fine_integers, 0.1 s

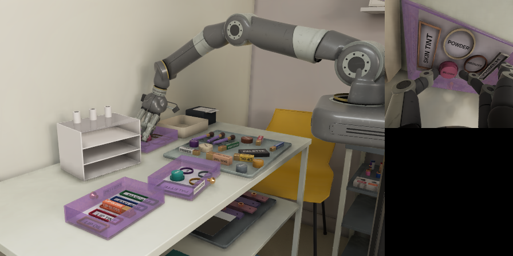R 849 -175 39, 27 8 -96, -15 99 4, 47, tips 0 -36 176, 30 114 166, 0 34 178, -30 116 164. Base. Camera 91 1086 460, 38 -88 -26, -92 -40 1
84884,-17513,3899,-2007,28495,897,4740,0,-3641,17575,3034,11392,16574,0,3428,17803,-3034,11566,16425,0,0,0

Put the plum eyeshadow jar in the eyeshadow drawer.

84665,-17542,6100,-1822,28541,856,4555,0,-3623,17571,3034,12507,15693,0,3393,17794,-3034,12439,15694,-7,0,0
